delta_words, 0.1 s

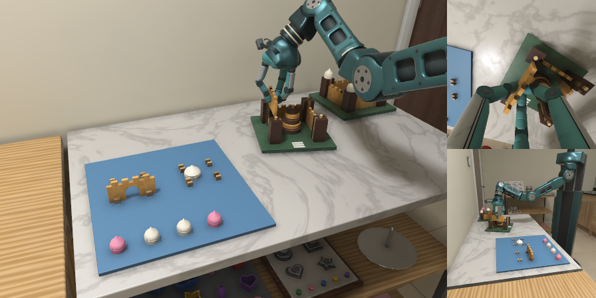R 138 400 921, -9 100 1, 99 9 9, 4, tips 0 -15 152, 7 4 150, -7 4 151. Base. Camera 514, 0 52 85, 100 0 0

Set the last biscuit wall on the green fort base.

R down 5 close 4t500510496i494495496m506495495
